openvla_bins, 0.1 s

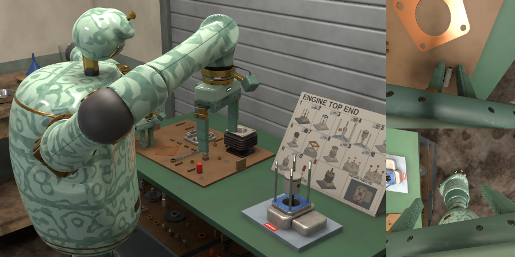R 54 16 1059, 3 93 38, -54 33 -77, 110. L -182 61 1994, 3 93 38, -76 27 -60, 22. Base. Camera 833, -3 -93 -38

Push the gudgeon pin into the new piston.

128 128 128 128 128 128 255 128 130 129 128 128 128 51 128 128 128
